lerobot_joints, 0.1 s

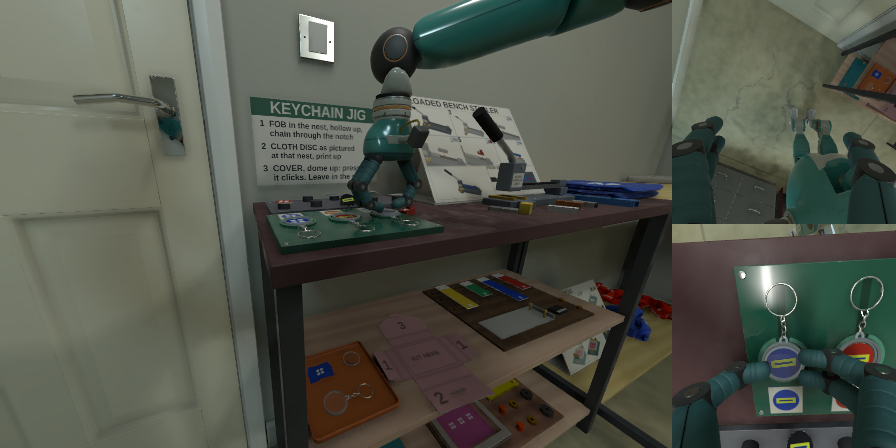R joints 89 114 -70 124 103 -76 -34, 376 -413 18, 0 0 -100, 40 92 0, 26, tips 0 -22 128, 12 21 130, -12 21 130. L joints 159 86 -94 111 -50 105 -29, 373 231 271, 0 0 -100, 0 -100 0, 126, tips 0 75 145, 12 -74 147, -12 -74 147. Torso joints 399. Base. Head -46 15. Camera 163 -67 98, 67 -69 -25, -72 -70 0
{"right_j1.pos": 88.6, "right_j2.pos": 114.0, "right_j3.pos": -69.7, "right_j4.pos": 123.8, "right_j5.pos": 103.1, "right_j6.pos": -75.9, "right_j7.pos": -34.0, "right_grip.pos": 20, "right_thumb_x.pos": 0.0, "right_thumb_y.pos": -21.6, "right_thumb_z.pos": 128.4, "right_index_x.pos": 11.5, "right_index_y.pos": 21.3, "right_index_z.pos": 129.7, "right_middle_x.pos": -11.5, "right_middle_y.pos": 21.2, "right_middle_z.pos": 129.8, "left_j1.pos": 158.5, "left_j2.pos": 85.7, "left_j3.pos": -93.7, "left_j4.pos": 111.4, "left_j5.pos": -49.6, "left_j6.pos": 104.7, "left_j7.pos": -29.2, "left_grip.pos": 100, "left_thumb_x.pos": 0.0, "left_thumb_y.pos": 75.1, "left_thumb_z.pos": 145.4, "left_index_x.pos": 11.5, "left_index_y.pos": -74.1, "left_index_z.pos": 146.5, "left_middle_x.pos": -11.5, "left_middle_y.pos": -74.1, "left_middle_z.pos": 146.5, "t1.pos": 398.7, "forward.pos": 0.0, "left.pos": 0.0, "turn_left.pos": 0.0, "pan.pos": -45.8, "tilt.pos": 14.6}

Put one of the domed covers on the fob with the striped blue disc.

{"right_j1.pos": 88.6, "right_j2.pos": 114.0, "right_j3.pos": -69.7, "right_j4.pos": 123.8, "right_j5.pos": 103.1, "right_j6.pos": -75.9, "right_j7.pos": -34.0, "right_grip.pos": 10, "right_thumb_x.pos": 0.0, "right_thumb_y.pos": -16.8, "right_thumb_z.pos": 126.8, "right_index_x.pos": 11.5, "right_index_y.pos": 16.6, "right_index_z.pos": 128.6, "right_middle_x.pos": -11.5, "right_middle_y.pos": 17.1, "right_middle_z.pos": 128.8, "left_j1.pos": 158.5, "left_j2.pos": 85.7, "left_j3.pos": -93.7, "left_j4.pos": 111.4, "left_j5.pos": -49.6, "left_j6.pos": 104.7, "left_j7.pos": -29.2, "left_grip.pos": 100, "left_thumb_x.pos": 0.0, "left_thumb_y.pos": 75.1, "left_thumb_z.pos": 145.4, "left_index_x.pos": 11.5, "left_index_y.pos": -74.1, "left_index_z.pos": 146.5, "left_middle_x.pos": -11.5, "left_middle_y.pos": -74.1, "left_middle_z.pos": 146.5, "t1.pos": 398.7, "forward.pos": 0.0, "left.pos": -0.1, "turn_left.pos": 0.0, "pan.pos": -45.6, "tilt.pos": 14.6}
